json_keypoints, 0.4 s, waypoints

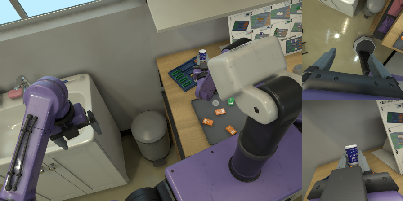R 661 -256 928, 89 -45 -3, -45 -89 0, 31. L 340 341 1205, 0 0 -100, 0 -100 0, 94. Base. Camera -71 197 1827, 56 -12 -82, -39 -91 -14
{"right": {"points": [553.4, -201.9, 931.9, 671.9, -233.3, 928.1, 649.1, -278.5, 928.1]}, "left": {"points": [339.6, 340.8, 1324.6, 339.6, 283.6, 1204.7, 339.6, 397.6, 1204.5]}, "base": [0.0, 0.0, 0.000]}

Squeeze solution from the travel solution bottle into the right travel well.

{"right": {"points": [553.9, -202.5, 931.5, 665.7, -247.1, 927.6, 656.2, -265.9, 927.5]}, "left": {"points": [340.7, 341.0, 1324.8, 341.0, 283.9, 1204.8, 340.0, 397.9, 1204.7]}}
